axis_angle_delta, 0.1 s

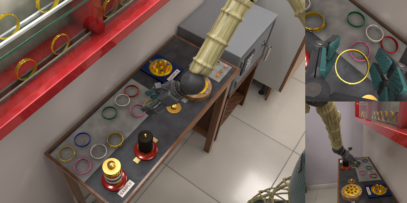R 758 -140 111, 68 8 -73, 12 -99 1, 66. Base. Camera 479 608 1193, 20 -56 -80, -94 -34 0

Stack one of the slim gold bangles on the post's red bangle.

position: -0.9 4.5 2.0; rotation: 0.01 0.03 1.00 1.9; gripper: 6.2
base: 0.0 0.0 0.0
